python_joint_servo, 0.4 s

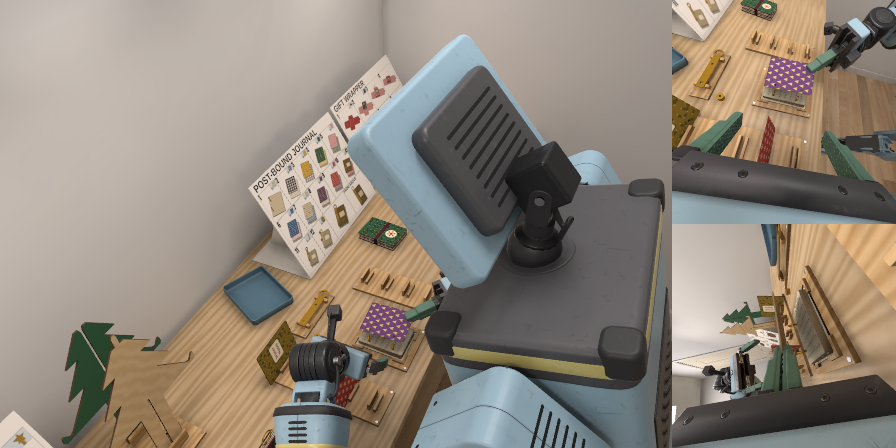R joints -20 42 -7 128 110 -16 1, 319 -195 73, 69 69 -21, -10 -19 -98, 1. L joints 52 27 -51 120 -114 74 -23, 367 -15 130, 0 -70 -71, -100 0 1, 110. Torso joints 471. Base. Camera 21 598 1056, 40 -66 -64, -89 -46 -7
right.servo_j([-0.351, 0.740, -0.121, 2.229, 1.920, -0.273, 0.011])
right.gripper.move(0.001)
left.servo_j([0.914, 0.475, -0.891, 2.090, -1.991, 1.289, -0.396])
left.gripper.move(0.110)
torso.move(0.471)
base.move(0.000, 0.000, 0.000)

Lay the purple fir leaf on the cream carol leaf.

right.servo_j([-0.344, 0.732, -0.127, 2.221, 1.918, -0.280, 0.002])
right.gripper.move(0.000)
